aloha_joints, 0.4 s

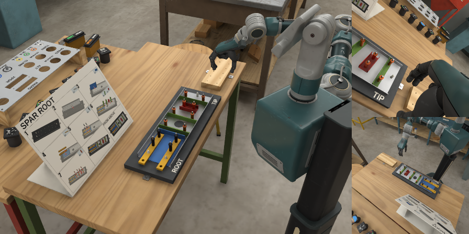R joints 107 60 -97 118 83 -61 31, 511 -130 184, -1 0 -100, 86 51 -1, 56, tips 15 11 125, 23 82 125, 6 83 125, -10 40 66, -22 39 59. Torso joints 691. Base. Camera -437 768 1013, 63 -44 -64, -58 -82 0
[1.859, 1.052, -1.692, 2.055, 1.448, -1.056, 0.535, 0.58, 0.015, 0.011, 0.125, 0.023, 0.082, 0.125, 0.006, 0.083, 0.125, -0.010, 0.040, 0.066, -0.022, 0.039, 0.059, 0.691, 0.000, 0.000, 0.000]

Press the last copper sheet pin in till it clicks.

done
